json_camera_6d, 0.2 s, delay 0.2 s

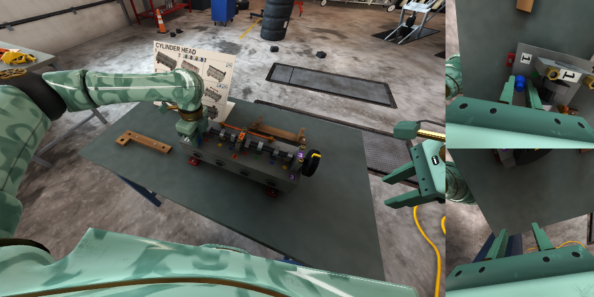R 370 92 322, 0 59 81, 48 -71 52, 50. L -91 -28 534, 0 60 80, 40 -74 55, 22. Base. Camera 530, 0 -59 -80
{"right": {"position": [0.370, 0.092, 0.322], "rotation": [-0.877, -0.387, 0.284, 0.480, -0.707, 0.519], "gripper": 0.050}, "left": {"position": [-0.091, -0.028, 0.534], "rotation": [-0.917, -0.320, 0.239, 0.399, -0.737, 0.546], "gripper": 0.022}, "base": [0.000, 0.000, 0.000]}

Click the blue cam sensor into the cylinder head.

{"right": {"position": [0.370, 0.092, 0.322], "rotation": [-0.877, -0.387, 0.284, 0.480, -0.707, 0.519], "gripper": 0.050}, "left": {"position": [-0.090, -0.030, 0.533], "rotation": [-0.917, -0.319, 0.241, 0.400, -0.737, 0.546], "gripper": 0.032}, "base": [0.000, 0.000, 0.000]}
